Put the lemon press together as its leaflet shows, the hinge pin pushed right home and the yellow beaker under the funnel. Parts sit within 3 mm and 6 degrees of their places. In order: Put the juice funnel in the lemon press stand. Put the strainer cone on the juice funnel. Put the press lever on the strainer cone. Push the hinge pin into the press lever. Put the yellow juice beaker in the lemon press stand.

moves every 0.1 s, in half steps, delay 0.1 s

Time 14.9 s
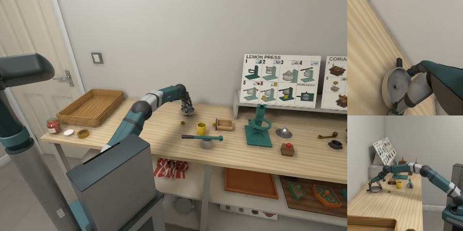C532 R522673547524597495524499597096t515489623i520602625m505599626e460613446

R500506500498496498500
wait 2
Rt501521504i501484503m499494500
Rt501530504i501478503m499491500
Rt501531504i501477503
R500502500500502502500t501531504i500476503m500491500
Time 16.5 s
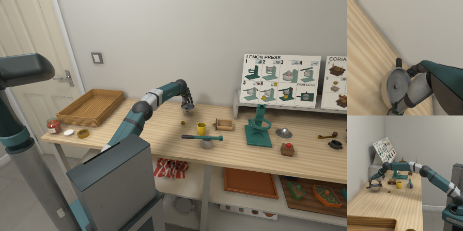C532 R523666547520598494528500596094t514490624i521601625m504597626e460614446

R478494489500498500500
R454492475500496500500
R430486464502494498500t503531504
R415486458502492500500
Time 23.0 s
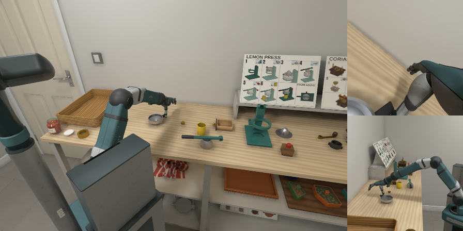C532 R489670547511596525539473588096t515478618i522616618m504616620e443592433

R466498541502492500500
R461498538502492500500
R456500533502492500500
R452500530500492500500
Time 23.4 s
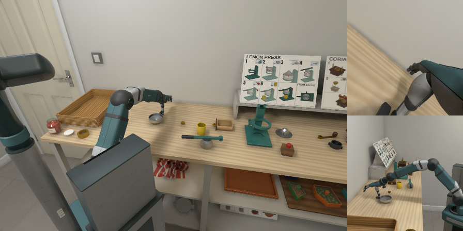C532 R482670556510596525534473590096t515478618i522616618m504616620e442595438

R450500523500492500500
R447500519500492500500
R446500512500492500500
R445500508500492500500
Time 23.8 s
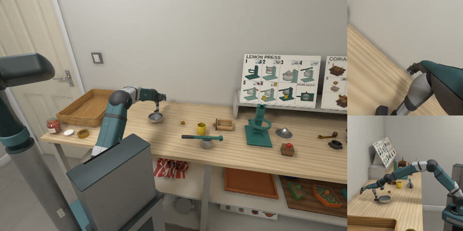C532 R471670561508596526528473592096t515478618i522616618m504616620e439597441

R445500500500492500500
R444498495502492500500
R450498493502492500500
R461498493500494500500
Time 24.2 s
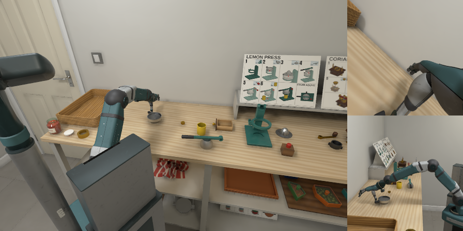C532 R461671561506596526523473594096t515478618i522616618m504616620e435595440

R484486500
R503472507
R507468506
R503470503
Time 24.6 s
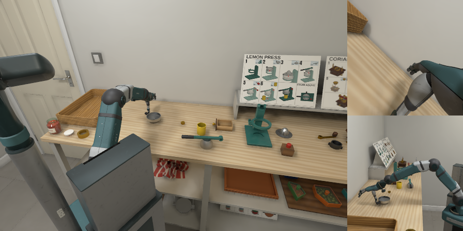C532 R455667561506596527520472594096t515478618i522616618m504616620e433593438

R500482500500500500500
R500494500
R500500500
hold
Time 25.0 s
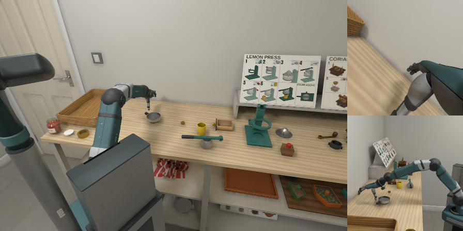C532 R456663562506596527520472594096t515478618i522616618m504616620e433593438

hold
R510490484495498497500
R516482465487496493500
R518480440484492490500
R514486421482490488500
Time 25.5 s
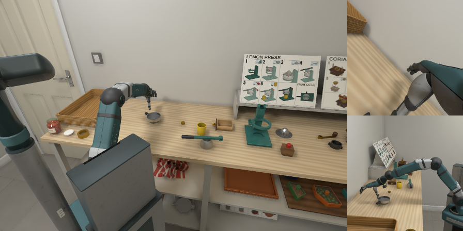C532 R458661556509597522517477596096t515478618i522616618m504616620e433591435

R510492410482490488500
R507500405482490490500
R507514415480490489500
R508526430477488491500
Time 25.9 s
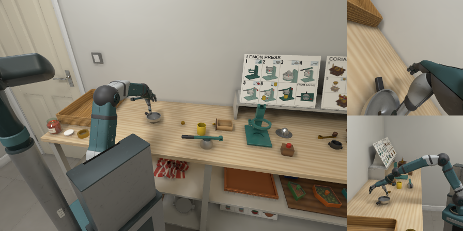C532 R460660537516598511508488599096t515478618i522616618m504616620e432583423

R505532458481490494500
R504532482487492495500
R505520497492496498500
R502506500496498499500
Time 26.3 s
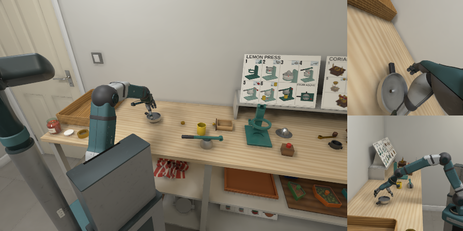C532 R461667529521598501501499600096t515478618i522616618m504616620e432582420

hold
R500500500
hold
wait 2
R500514500
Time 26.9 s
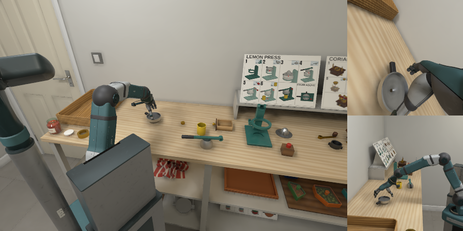C532 R462667529521598500500500600096t515478618i522616618m504616620e432582421

R500530498
R500534498
R500528500
R500516500
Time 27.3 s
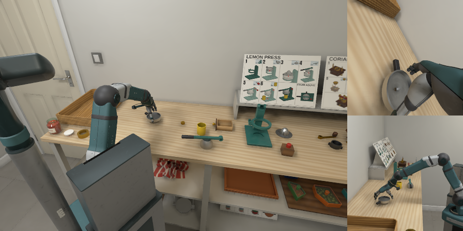C532 R462672529521598500500500600096t515478618i522616618m504616620e433583422

hold
hold
Rt500505502i500494503m500495503
hold
Rt500504502i500495503m500495503
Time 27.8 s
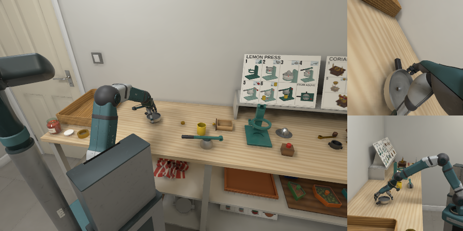C532 R462674529521598500500500600096t515480619i521613620m504614621e433583423

Ri500496502m500495503
Ri500497503m500495503
Rt500503502i500496503m500495502
Rt500504502m500494501
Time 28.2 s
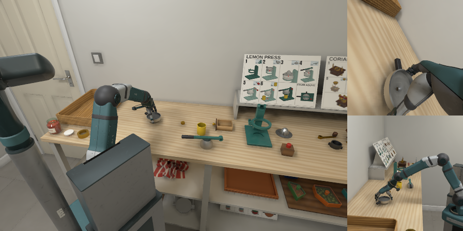C532 R462674529521598500500500600096t515483620i521608623m504608625e433583423

Rt500504502i500495502m500494500
Rt500504502i500499501
Rt500499500m500495500
Rm500495500
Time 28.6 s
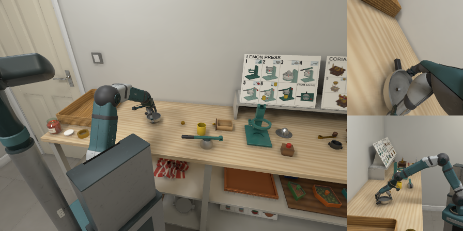C532 R462674529521598500500500600096t515485622i521605624m504601625e433583423

Ri500501499m500495500
Rt500507502i499500500m500499500
Rt500513504i500497501m500499500
Rt500517505i500493502m500497500
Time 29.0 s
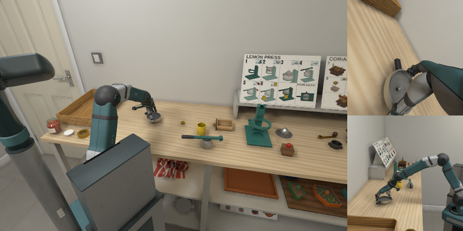C532 R462674529521598500500500600096t515484622i521606624m504600625e433583423

Rt500516504i500492502m500494500
R500502500502502502500m500493501
R502502500501510506500t501513503m500492501
R502500500501518513500t501511503
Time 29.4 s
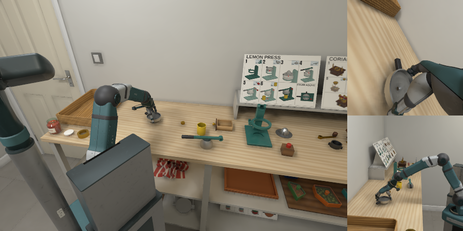C532 R462674529520598500501500600096t515489623i521604624m504601625e433583423

R504500501502522517500
R504502501502524517500
R504502501501520515500
R502502500502514511500
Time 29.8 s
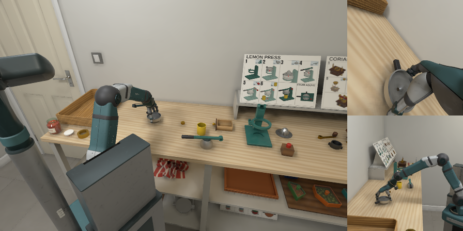C532 R462673529508600499518500598096t515488623i522603625m503601625e433584423

R500502500501508506500
hold
hold
Rt500515503i498493502m501491500
Rt500526504i498486503m501487500
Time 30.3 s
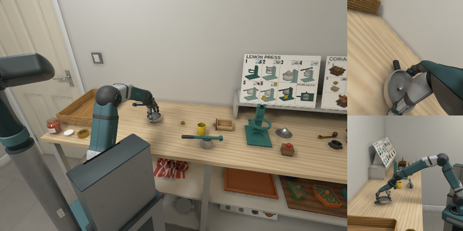C532 R462673529504600499523500597096t515489623i522603625m503601625e434584424

Rt500530504i498483503m501485500
R500500500t500533503i499478504m501481499
R500486500499494496500
R498470500497490493500
R498462500498488491500i498480504m502482500
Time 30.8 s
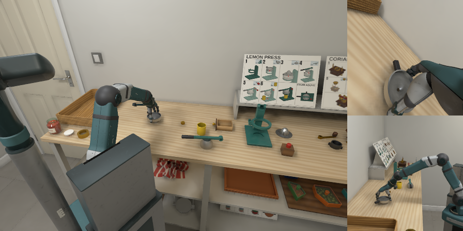C532 R462673529506600499521500598096t515490624i522602625m503600625e433584423

R498468500499490494500
R498482502
hold
hold
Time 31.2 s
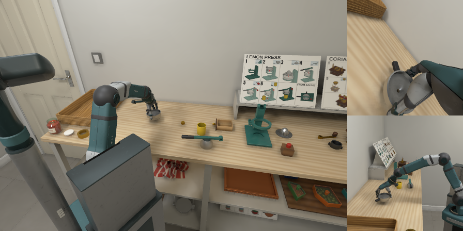C532 R462666529510599498515500599096t515489623i522602625m504598626e433582421

hold
R480494489500496500500
R455488480500492500500
R431480468500488500500
